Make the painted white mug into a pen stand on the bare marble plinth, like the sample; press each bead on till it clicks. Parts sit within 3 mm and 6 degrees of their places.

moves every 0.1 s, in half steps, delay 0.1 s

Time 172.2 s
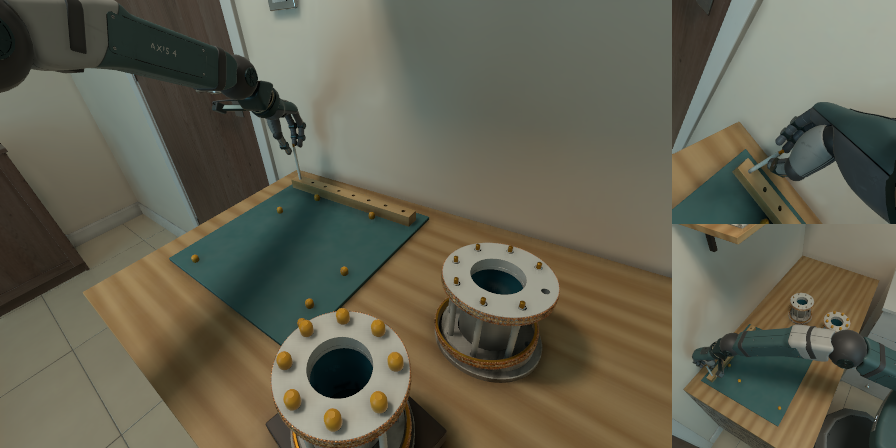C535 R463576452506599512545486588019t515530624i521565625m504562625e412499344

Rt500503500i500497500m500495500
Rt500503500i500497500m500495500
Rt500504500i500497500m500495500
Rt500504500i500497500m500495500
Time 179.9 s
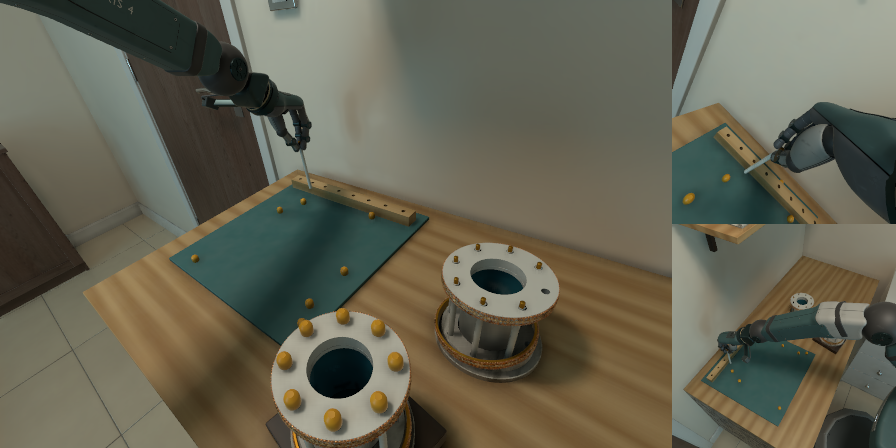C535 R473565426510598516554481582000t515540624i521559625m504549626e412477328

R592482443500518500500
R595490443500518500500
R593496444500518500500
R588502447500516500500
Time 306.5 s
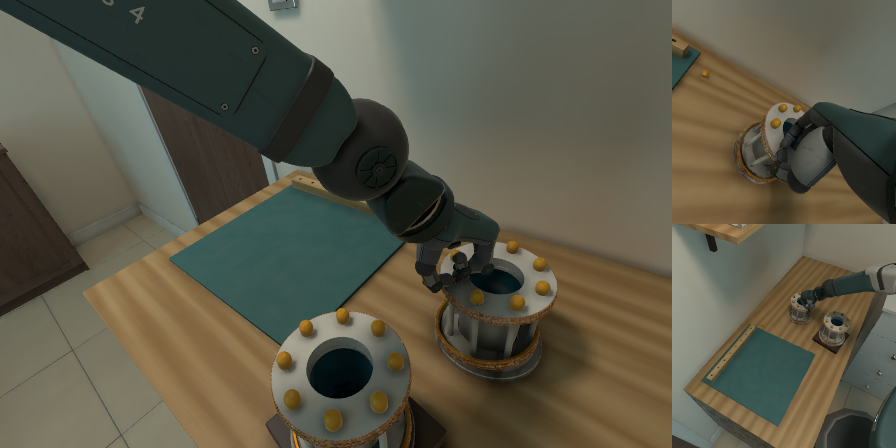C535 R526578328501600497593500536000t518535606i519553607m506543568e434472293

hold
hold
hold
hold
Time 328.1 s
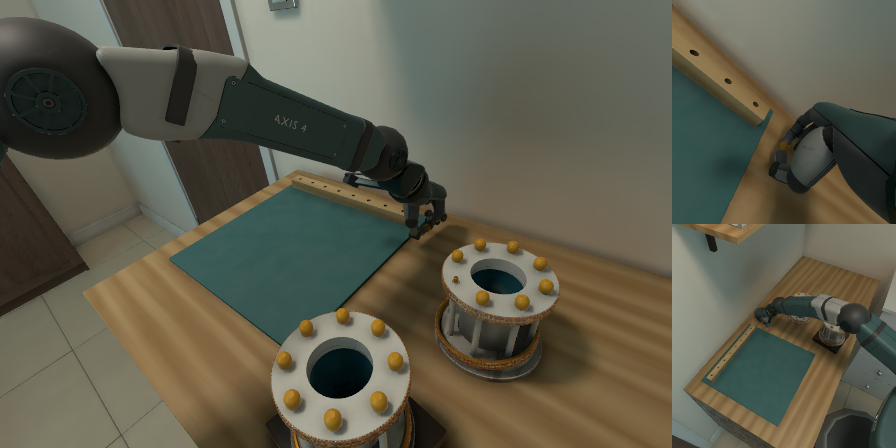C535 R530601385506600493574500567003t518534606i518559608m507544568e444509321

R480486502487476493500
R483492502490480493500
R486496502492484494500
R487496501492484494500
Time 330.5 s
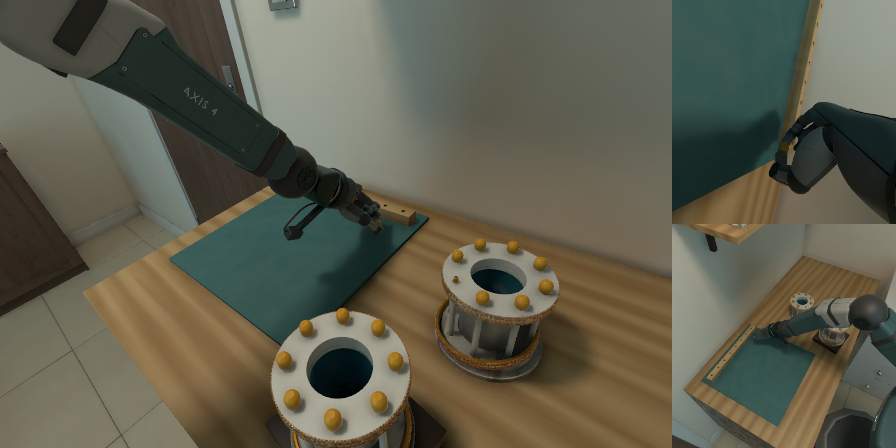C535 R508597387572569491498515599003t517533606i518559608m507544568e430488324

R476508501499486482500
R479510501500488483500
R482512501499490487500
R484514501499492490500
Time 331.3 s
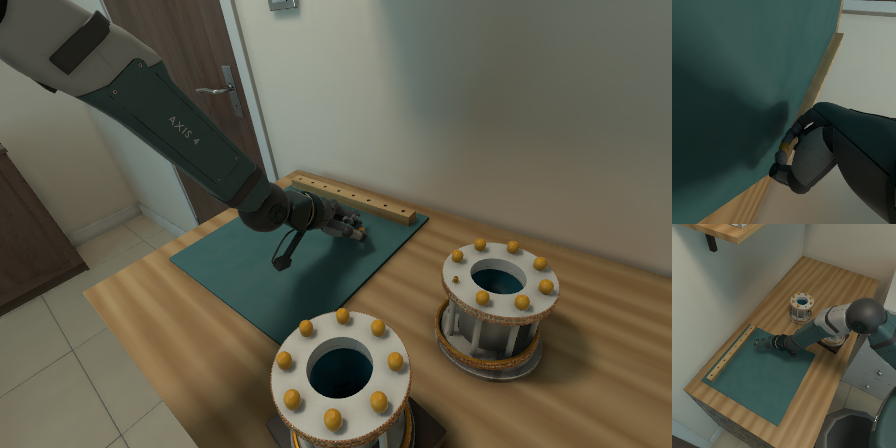C535 R502600389583555501488517598003t517533606i518559608m507544568e429490326

R500512500
R500510500
hold
hold
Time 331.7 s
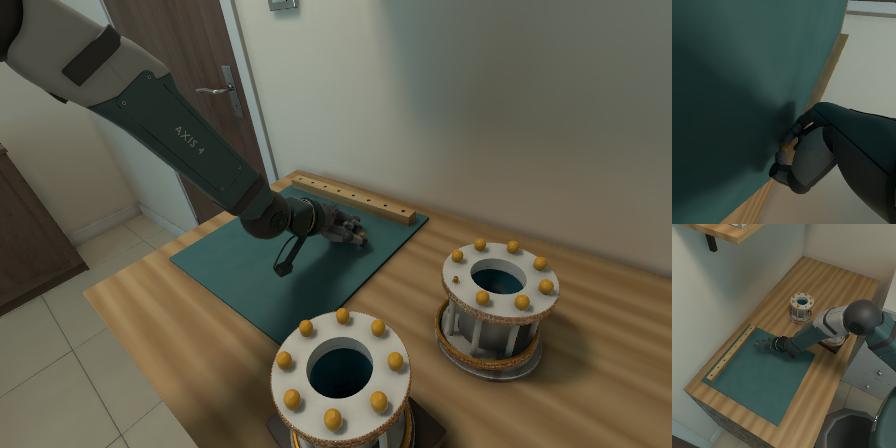C535 R502603389584555501488517598003t517533606i518559608m507544568e430492327

hold
Ri500499499
Ri500499500
Rt500498500i500502500
Rt500495500i500504500
hold
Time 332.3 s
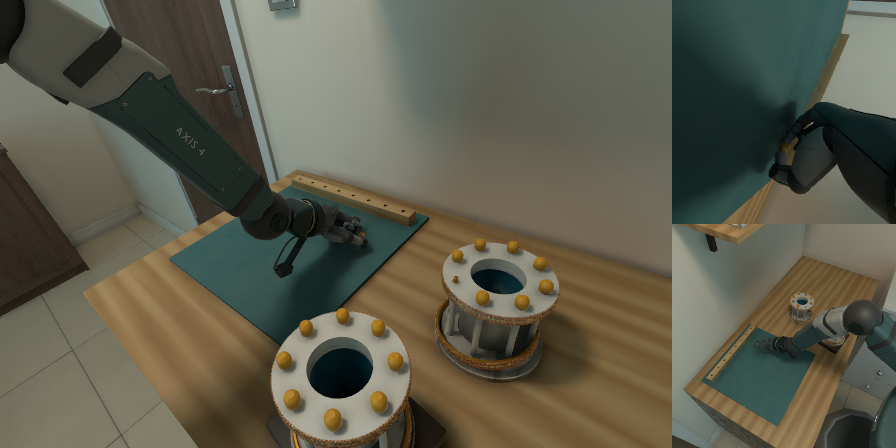C535 R502603389584555501488517598005t517532606i518560608m507544568e430492327

Rt500499500
Ri499502500
hold
hold
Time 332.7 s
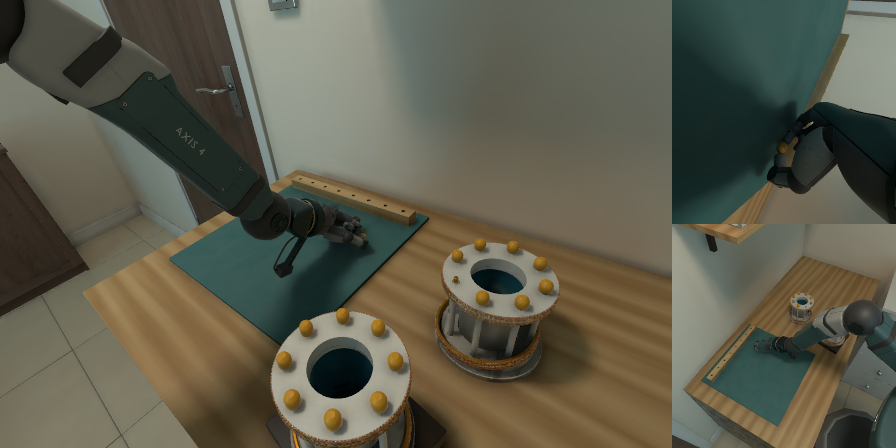C535 R502603389584555501488517598009t517530606i518563608m507544568e430492327

Ri500501500m500500502
hold
Rm500500502
R500496500
R500488500
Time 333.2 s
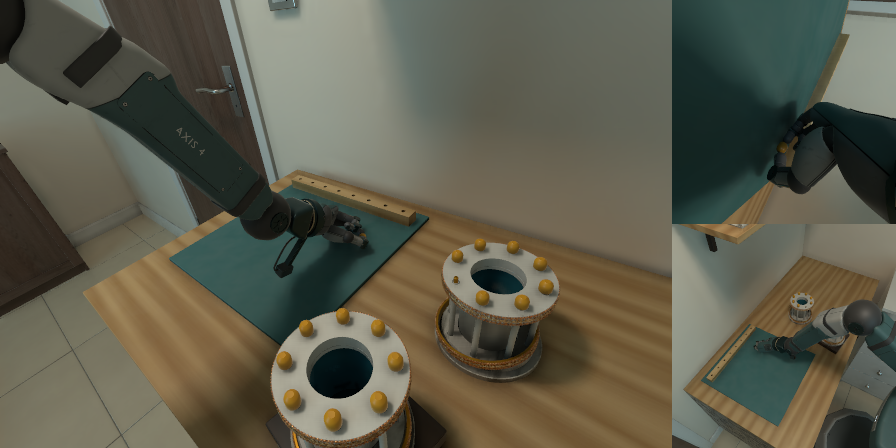C535 R502603389584555501488517598009t517530606i518565608m506544570e430492327

R500480500m500500502
R500478500499500501500t500499500
R500484497498502504500m500500503
R500492497500504508500
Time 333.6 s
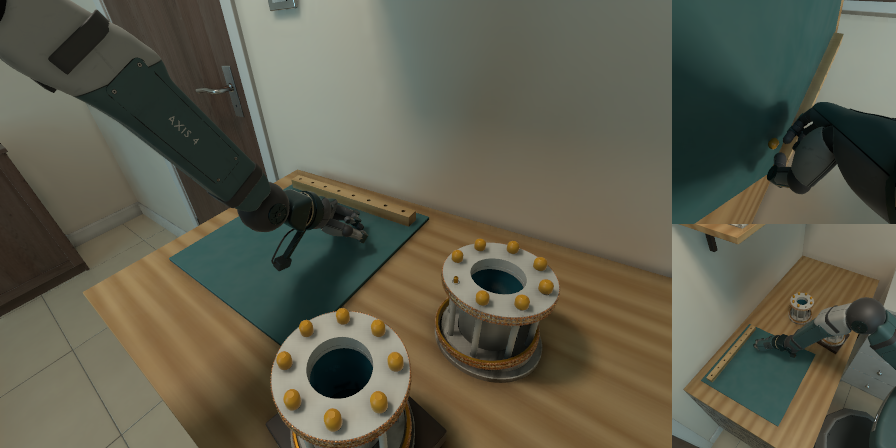C535 R502599389583556500488517598010t518529606i518565608m506543572e429489326

R501496499501506510500
R500498497501508513500
R500500497500510517500
R500500497499512520500
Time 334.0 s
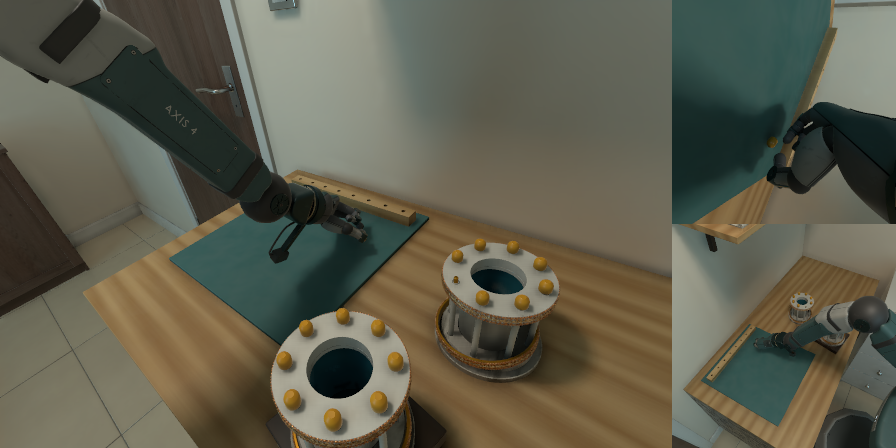C535 R502599388578563497492516598010t518529606i518565608m507543574e429488325

R500500497501514521500
R502498496502516523500
R502498496504520524500
R500500497505522526500
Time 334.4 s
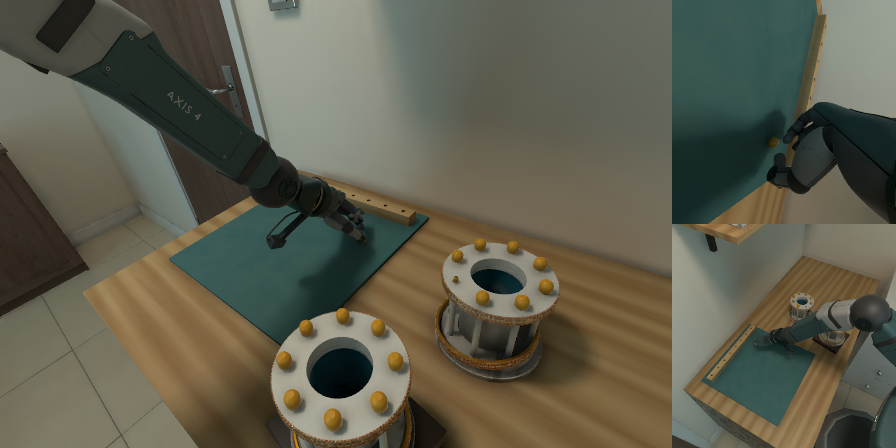C535 R502599387566574490500514599010t518529606i518565608m507543574e429487324

R500498497506522524500
R502498496506524524500
R502498496507524521500
R502500496505518517500
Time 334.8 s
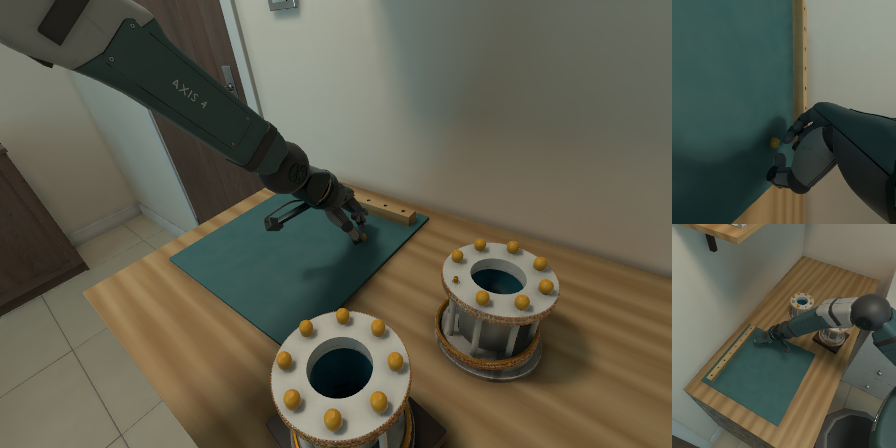C535 R501600386547587483517510598010t518529606i518565608m507543574e429487323

R500500497504516513500
R500500497505514511500
R500500497505516511500
R501500499505516511500
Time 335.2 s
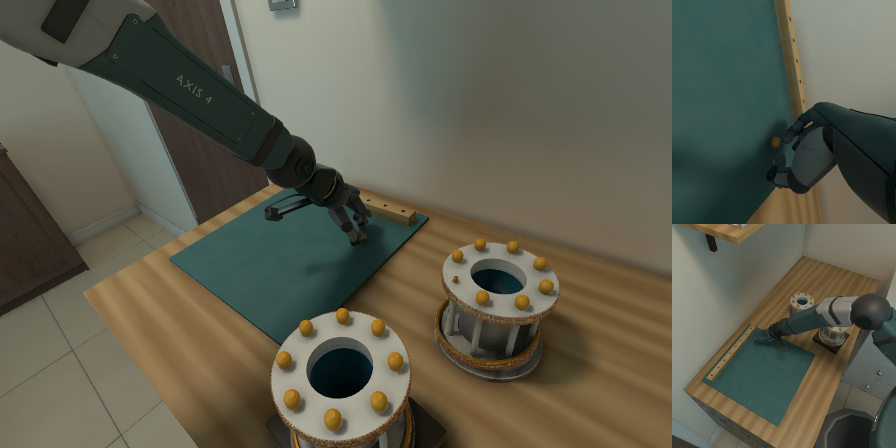C535 R501600385538591482526508596010t518529606i518565608m507543574e430487323

R501500499505516511500
R499500499507516510500
R499500499507516510500
R500500497507516510500
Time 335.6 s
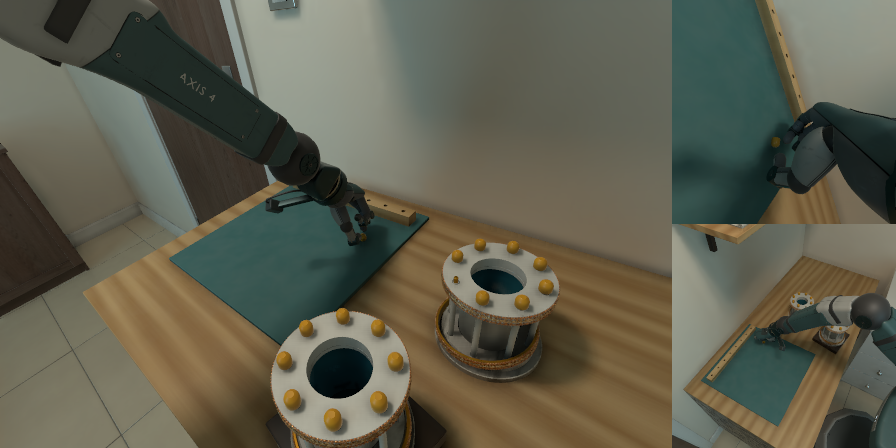C535 R500600385527595482539506592010t518529606i518565608m507543574e430487323

R502500496507518510500
R500500497507518510500
R500500497508516509500
R500500497508516509500
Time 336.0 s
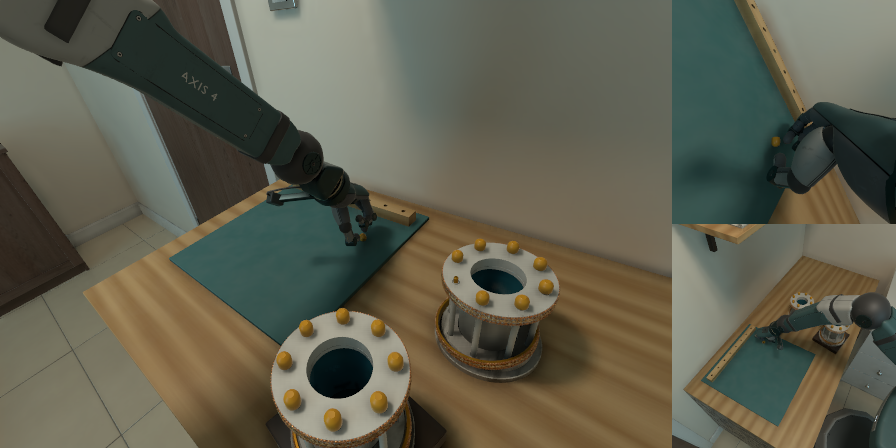C535 R500600384518597485550505587010t518529606i518565608m507543574e431487322

R500498497508516509500
R500498497508516509500
R500500497508518509500
R502500496511522509500
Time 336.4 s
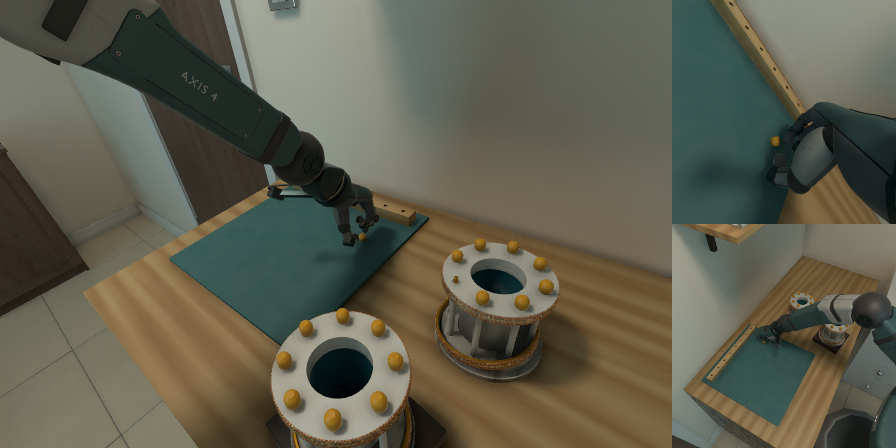C535 R500600384511599488559503581010t518529606i518565608m507543574e431487322

R502500496512524510500
R499500496511520509500
R500500497510516507500
R500500497508514506500
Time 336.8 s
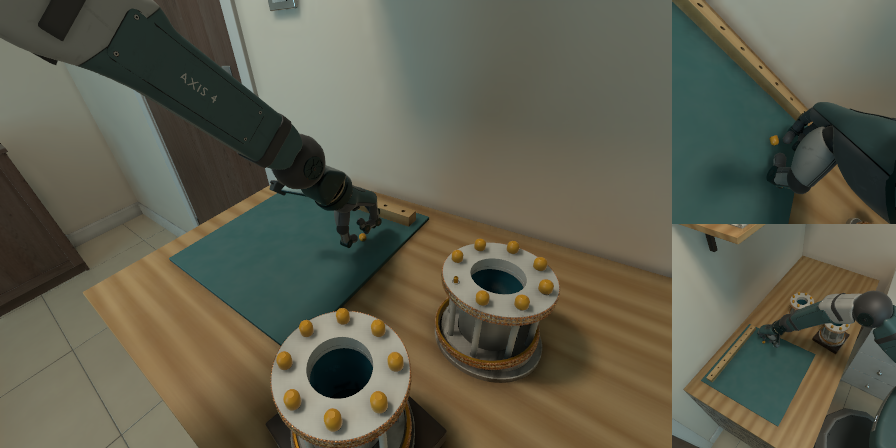C535 R499600383503600496571501571010t518529606i518565608m507543574e431487321

R500500497507510504500
R499500499504506502500
R500500500501504501500
R500500500501502501500
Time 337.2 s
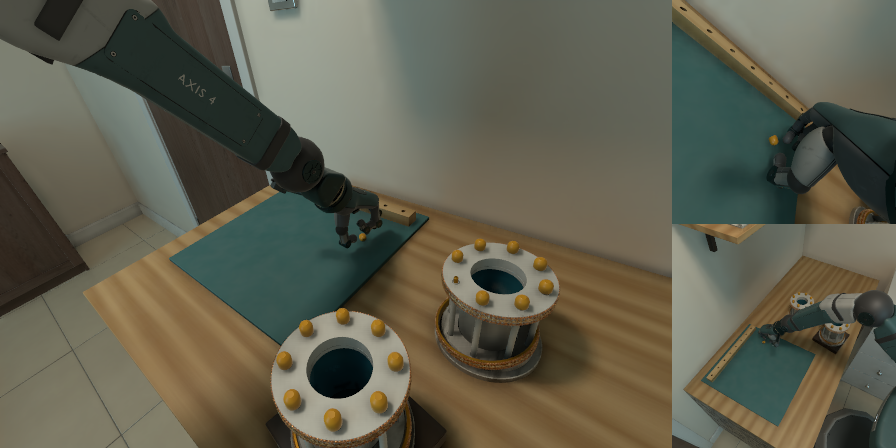C535 R499600383500600500575500566010t518529606i518565608m507543574e432486320

hold
hold
R501502504506508503500
R503504506511518509500
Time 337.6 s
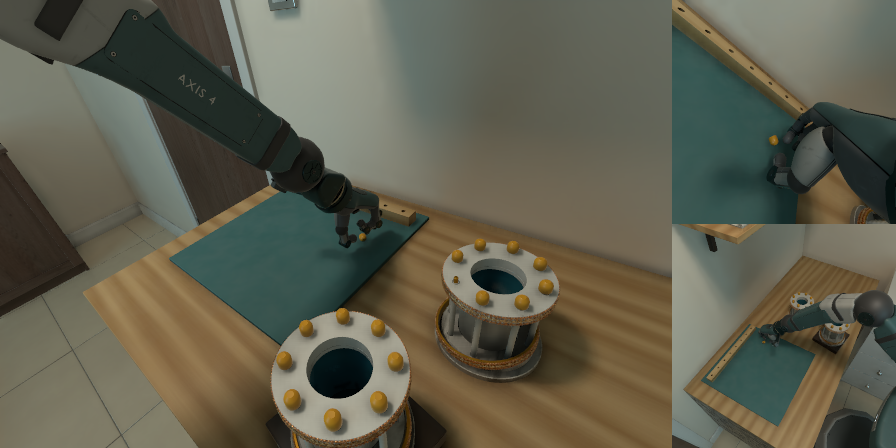C535 R499600383500600501576500564010t518529606i518565608m507543574e432486320

R503504509512522510500
R503504509515522510500
R503504509515524510500
R503504509515522510500
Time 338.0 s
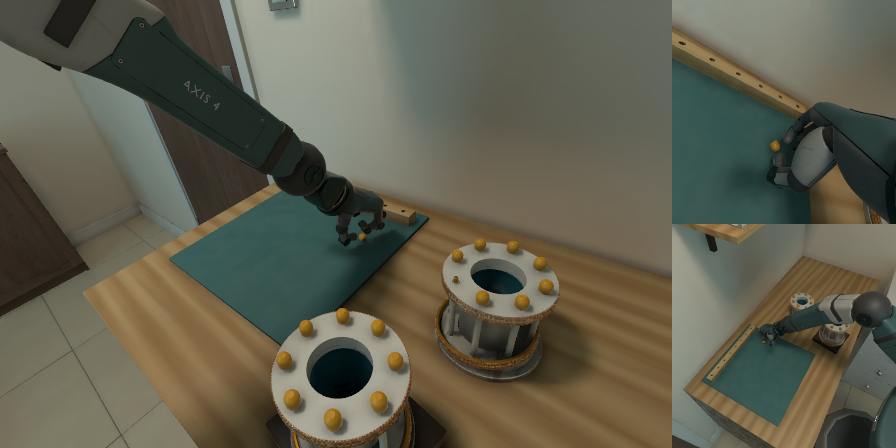C535 R499601386493599513587500549010t518529606i518565608m507543574e432488321

R503504509515520507500
R503506509514518506500
R503510506511514506500
R501514504508508503500
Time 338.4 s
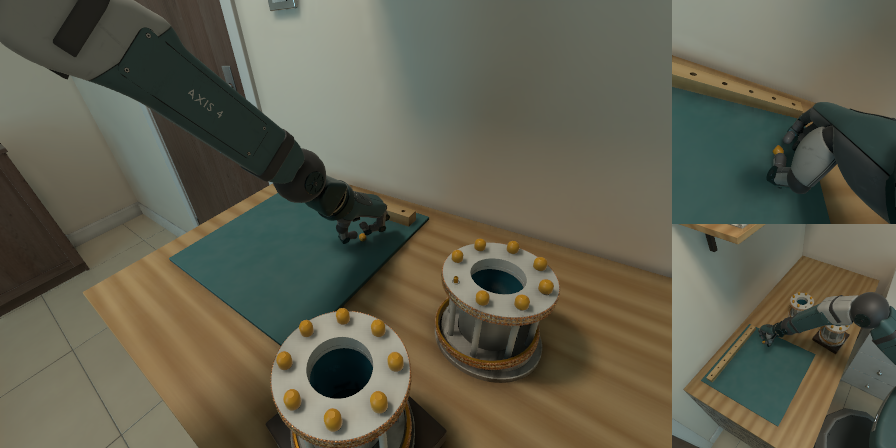C535 R500602388490597523593500538010t518529606i518565608m507543574e433489321

R501518501504504502500
R500520500
R500512500
hold
